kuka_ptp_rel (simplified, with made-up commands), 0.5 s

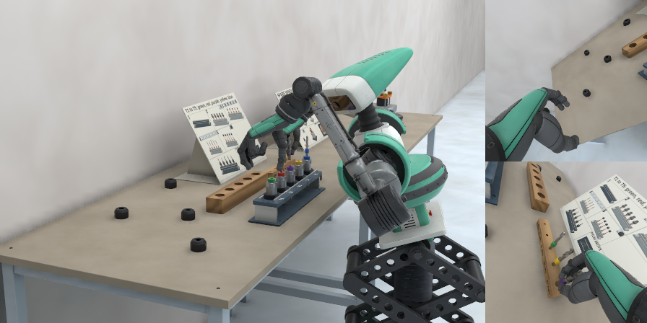R joints -56 77 87 84 116 -80 -56, 434 -575 857, 0 0 -100, 80 59 0, 5, tips 15 35 124, 24 55 125, 6 55 125, -10 41 58, -21 41 52. L joints 149 102 -74 117 102 -106 14, 361 425 1059, 0 -1 -100, -100 9 0, 60, tips 15 -9 124, 24 -84 125, 7 -84 125, -10 -41 66, -22 -39 60. Torso joints 106. Base. Camera 87 2038 1473, 19 -95 -24, -98 -20 0

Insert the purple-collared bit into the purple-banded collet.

R: PTP_REL {A1 8.33, A2 3.24, A3 4.19, A4 -2.37, A5 -3.37, A6 -10.57, A7 3.62}
R: GRIP(0.0)
R: SET_ring({ring_x -0.5, ring_y 2.4, ring_z -1.5})
L: PTP_REL {A1 -0.80, A2 -0.75, A3 2.30, A4 -0.81, A5 0.52, A6 -0.84, A7 0.18}
SET_torso({t1 -5.3})
